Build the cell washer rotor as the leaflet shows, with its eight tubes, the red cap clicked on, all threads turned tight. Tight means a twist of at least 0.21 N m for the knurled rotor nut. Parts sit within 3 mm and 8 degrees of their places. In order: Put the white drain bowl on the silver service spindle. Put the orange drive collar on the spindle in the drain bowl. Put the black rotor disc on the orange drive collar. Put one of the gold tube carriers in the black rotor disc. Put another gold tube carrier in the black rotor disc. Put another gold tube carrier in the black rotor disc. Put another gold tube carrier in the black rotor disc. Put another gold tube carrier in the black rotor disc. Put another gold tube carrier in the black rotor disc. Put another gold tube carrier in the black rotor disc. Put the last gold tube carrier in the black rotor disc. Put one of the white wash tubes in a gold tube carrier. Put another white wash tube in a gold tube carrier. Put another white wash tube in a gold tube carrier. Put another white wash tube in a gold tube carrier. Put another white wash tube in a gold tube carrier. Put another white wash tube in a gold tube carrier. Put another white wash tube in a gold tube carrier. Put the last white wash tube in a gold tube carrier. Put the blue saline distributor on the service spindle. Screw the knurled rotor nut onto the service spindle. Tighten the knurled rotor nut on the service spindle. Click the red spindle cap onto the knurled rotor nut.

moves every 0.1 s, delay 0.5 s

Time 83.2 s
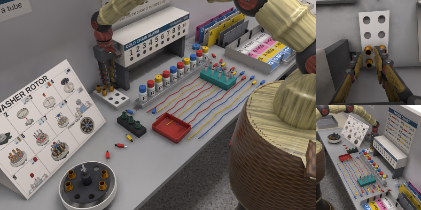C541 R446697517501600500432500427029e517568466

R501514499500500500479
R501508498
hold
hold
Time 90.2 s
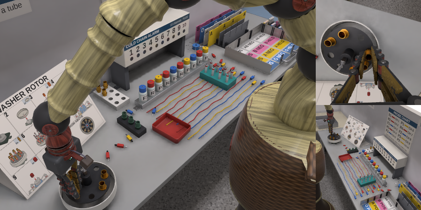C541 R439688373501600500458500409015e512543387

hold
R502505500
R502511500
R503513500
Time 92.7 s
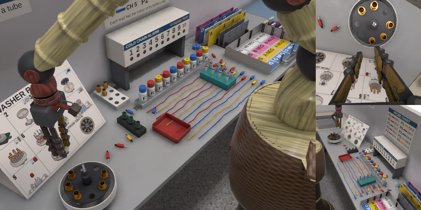C541 R429667399501600499471499404029e514534402

R508495566501508500500
R509498565501509500500
R509501565501508500500
R510505565500508500500
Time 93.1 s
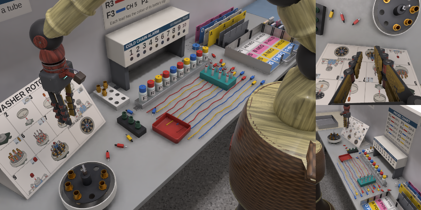C541 R429661422501600499463500407029e516532415

R509508563500507500500
R509511560501507500500
R509513552501506500500
R509515546501505501500
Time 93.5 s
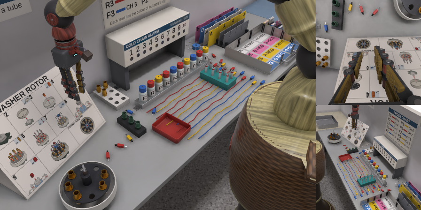C541 R431659452501600499450500413029e517533428

R509521545501505501500
R509529547501505500500
R508540544501505500500
R507548537501505500500
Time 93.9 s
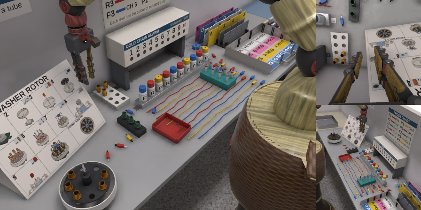C541 R434662478501600499442500419029e517539442

R506549524
R504542512
R502529503
R502517498
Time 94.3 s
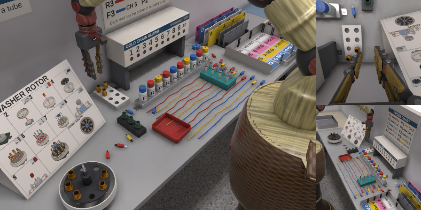C541 R437672498501600499436500424029e517550453

R500506498
R501501498501500501500
hold
hold
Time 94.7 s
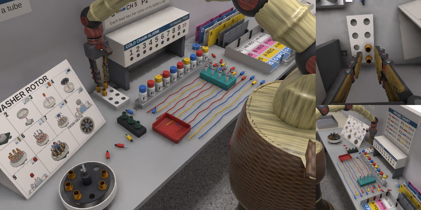C541 R439691510502600499432500427029e514566462

hold
hold
R500498498
R500498497
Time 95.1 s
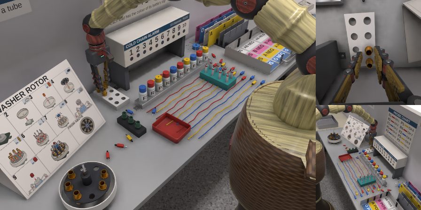C541 R439696510501600500432500427029e514569462

hold
hold
hold
R502505499
R502513500
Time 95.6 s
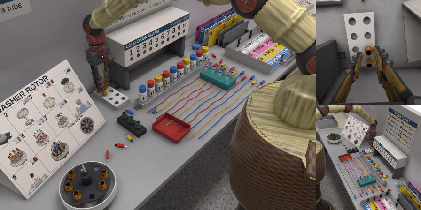C541 R439696510501600500432500427029e514569462

R502517500
R501514500500500500479
R501507499
hold
hold
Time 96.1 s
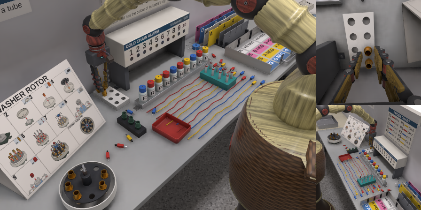C541 R439698509501600500432500427029e513569462

hold
hold
hold
hold
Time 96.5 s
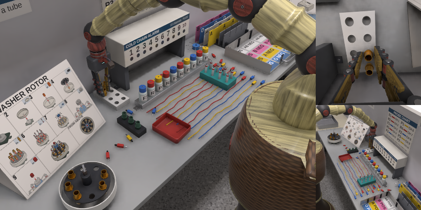C541 R439704510501600500432501427028e513575462

R501496499
R501485499
R501471497
R501458490
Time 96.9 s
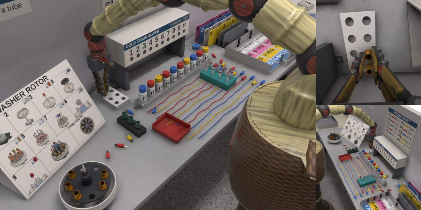C541 R439704510501600500432500427015e513574462

R501453479
R500454463
R500460450
R500470444
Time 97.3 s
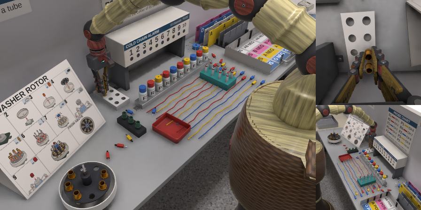C541 R439700510501600500432500427015e513573462

R500478445
R500484450499499499500
R500487452
R500489448499499500500
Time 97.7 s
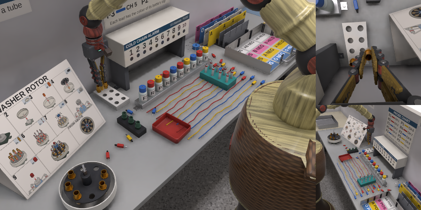C541 R439683499500600500432500427015e515557456

R500490440
R501491435499499500500
R500492433
R500496434499499500500
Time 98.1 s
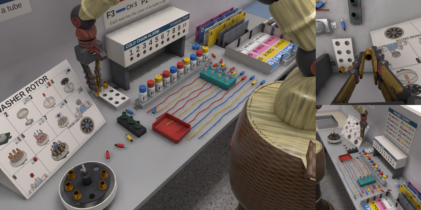C541 R439674477501600501433501426015e517543444

R500498434
R501500435499499500500
R501502435
R501506437
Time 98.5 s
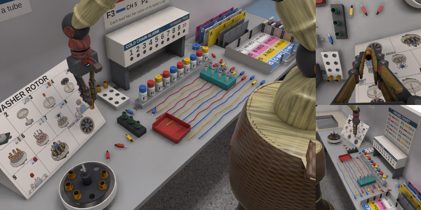C541 R439671456501600501433501425015e517536431

R500508441
R500510454
R501510468
R502510482
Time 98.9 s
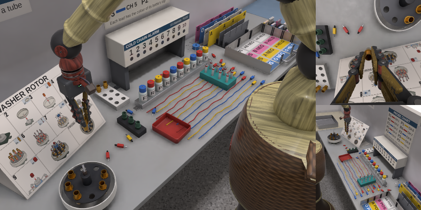C541 R438671425501600501434501424015e517532416

R502509491
R501507497
R501504499
hold
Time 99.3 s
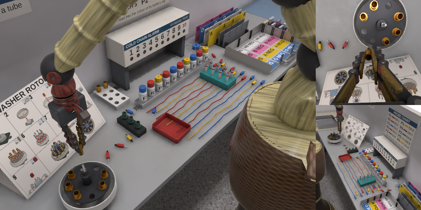C541 R438675403501600501434501424015e516534404

hold
R502498501
hold
hold
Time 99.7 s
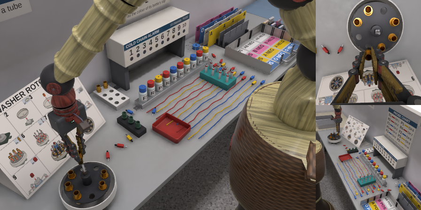C541 R438679399501600500434501424015e514536401

hold
R501498501
R502498502
hold
hold
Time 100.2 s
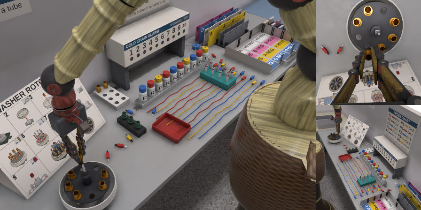C541 R438680399501600500434501424015e514537401

hold
R502506500
R503514499
R503518498
R502513499
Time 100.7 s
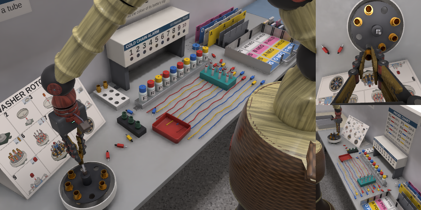C541 R438680399501600500434501424015e514537402

R502506500500507501500
R502501501500516501500
R502500501500520500500
R501500501500520500500
R501500500500520500500
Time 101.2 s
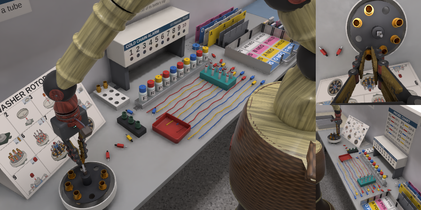C541 R439685399501600500434501424015e512540401

R501499500500520500500
R502499500500520500500
R502499501500518501500
R502499501500512501500
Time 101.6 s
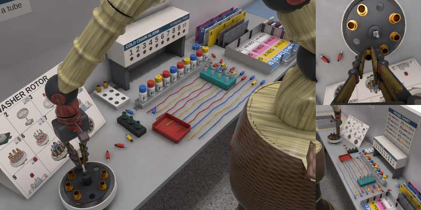C541 R439687399501600500422501437015e511541401

hold
hold
hold
R501505500
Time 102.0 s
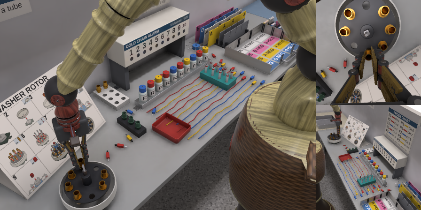C541 R439688398501600500407501462015e511542401

R501511500
R502513500
R501508500500500500510
R502504501500500500508
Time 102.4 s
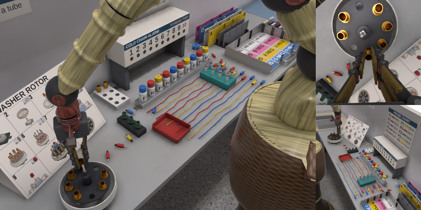C541 R439688399501600500404501472015e511542401

hold
hold
hold
R501498500
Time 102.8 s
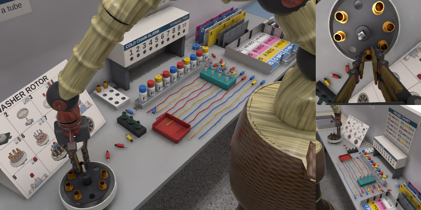C541 R439693398501600500404501472015e510545401

R501496500
R502486503
R503476509500500500506
R505475527500499500500
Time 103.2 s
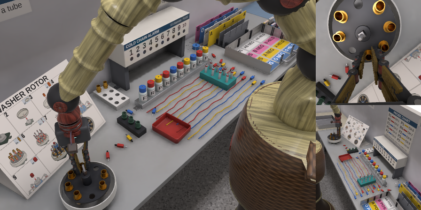C541 R439694399501600500404501472019e509546401

R508482546500497500500
R509489560501495500500
R509493565501493500500
R509496565502492500500
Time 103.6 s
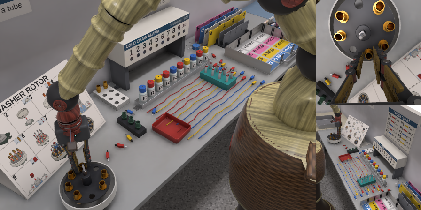C541 R439691399501600500404501472023e510544401

R508496565503491501500
R507497565503490501500
R507498565503490501500
R506499566503489501500
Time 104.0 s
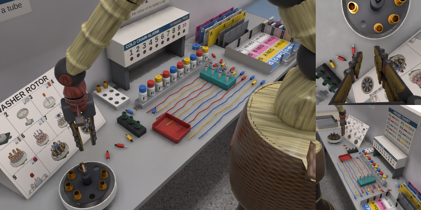C541 R441684418500600501405501467029e513538410

R505500566503489502500
R503501562503490502500
R502501556503491501500
R501502550503492501500
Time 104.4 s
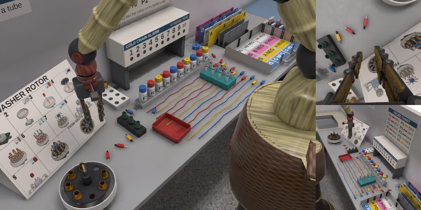C541 R444684445499600503411501455029e516538424

R500502548502493501500
R497504553502492502500
R494505559502492502500
R490509561502492501500
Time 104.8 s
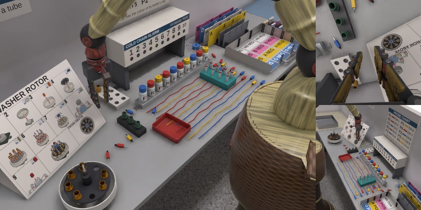C541 R445684472497600505418500442029e518541438

R484512558502493501500
R477515544502495501500
R474515527
R480513511
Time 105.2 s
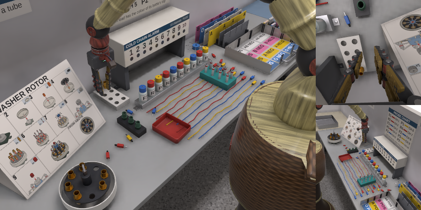C541 R444686493494600506426500433029e518547449

R491510501
R498504497
hold
hold
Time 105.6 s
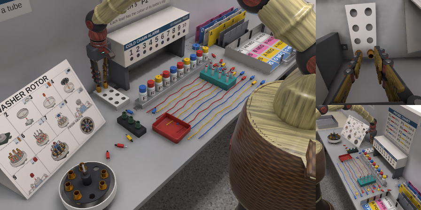C541 R436692515493600507432500427029e516563461

hold
hold
hold
R501498498
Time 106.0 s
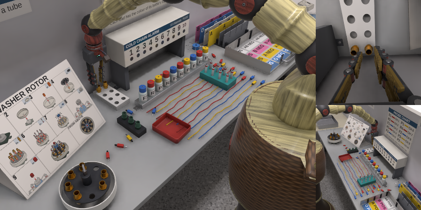C541 R432696516493599508432501427029e513571462

R501498497
hold
hold
hold
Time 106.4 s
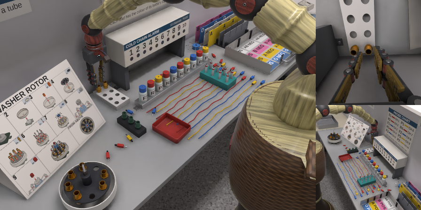C541 R432697516493599508432501427029e513571462

R501505500
R502512500
R503517500
R502514499500499501479
R501507499
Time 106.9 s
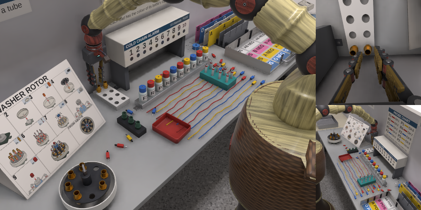C541 R432697516492599508432501427029e513571462

hold
hold
hold
hold
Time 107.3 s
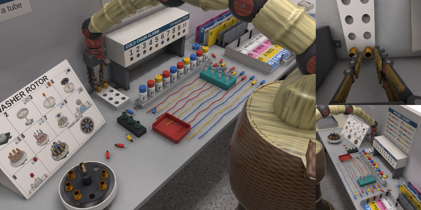C541 R432701516493599508432501427029e512575462

R501499499
hold
hold
hold
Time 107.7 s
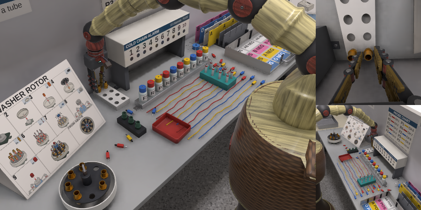C541 R432703516492599508432500426028e512576463

R501496499
R501485499
R501472498
R502462495
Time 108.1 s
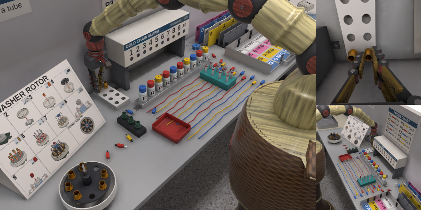C541 R432703516492599508432500427016e512576463

R503459490
R504458479500501499500
R505457467
R507461453
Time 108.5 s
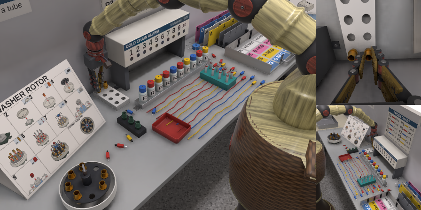C541 R432702516492599508432500426015e513575463

R509467444
R509475442
R508482445499501499500
R508489450
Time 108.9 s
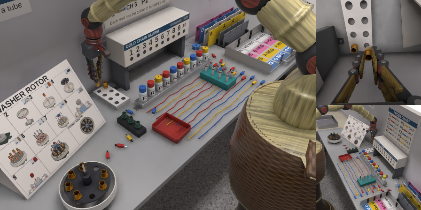C541 R433687512491599508432500427015e515561459

R507492452
R508494446
R510494439499501500500
R512496434
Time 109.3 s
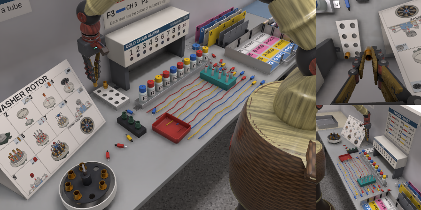C541 R436673492491599509432501427015e519543446

R511498433
R510501434
R510503435499501500500
R511505435
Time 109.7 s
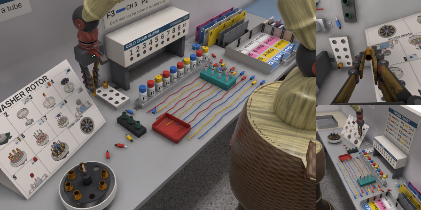C541 R438670470492599509431501428015e521534435

R511506435
R511508437
R510510442
R508510454
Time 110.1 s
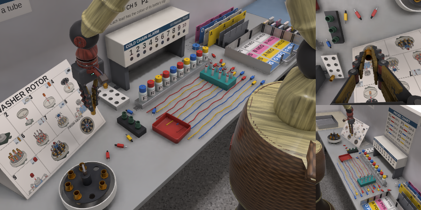C541 R443669443492599509430501428015e523528421

R506510467
R504509480
R503507489
R502505495499501500500
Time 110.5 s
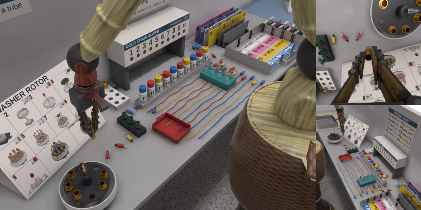C541 R447673416492599509429501429015e524526407

R502503498
hold
hold
R501498501
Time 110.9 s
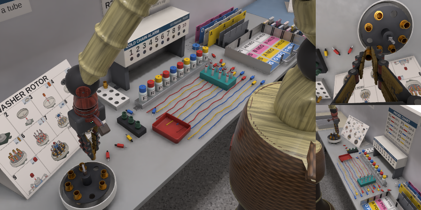C541 R449677400492599509429501429015e523528399

hold
hold
hold
R502498502
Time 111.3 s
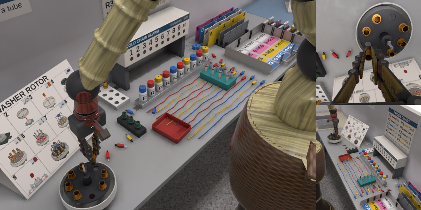C541 R449680399493599508429501430015e522530398

hold
R502498502
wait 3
R503506499
R504514498
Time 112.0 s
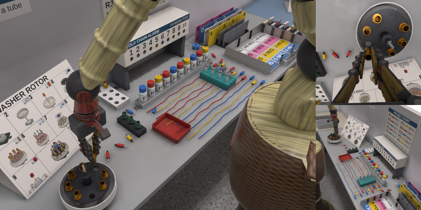C541 R449680399493599508429501430015e522530398

R504517498
R502513499500498501500
R502506500500492501500
R502502501500485500500
R502499501500481500500
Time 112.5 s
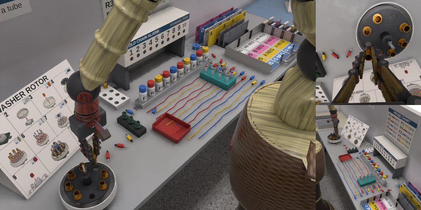C541 R450682399493599508429501430015e522530398

R502500501500480500500
R501500501500480500500
R502500501500480500500
R502500501499480500500
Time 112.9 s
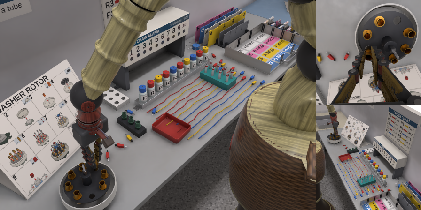C541 R450687399491599508434501425015e520534398

R502500501499481500500
R501499501500488500500
hold
hold
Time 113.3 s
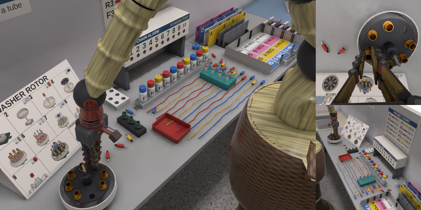C541 R450687399490599505458501409015e519533399

hold
R502505501
R502511501
R502513501
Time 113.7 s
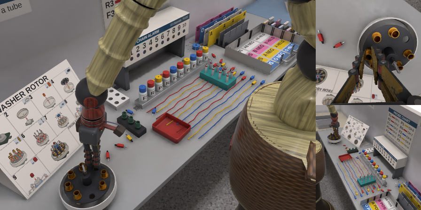C541 R450688399489599502479500402015e519533400

R500508500500499501510
R501503500500499501508
hold
R502498501
hold
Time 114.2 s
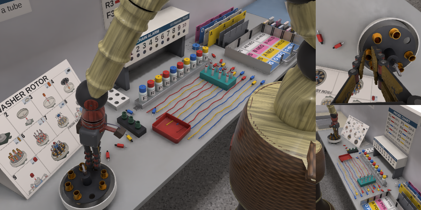C541 R450691399490599502479500402015e518535400

hold
R501496501
R501485503
R501473508500501500506
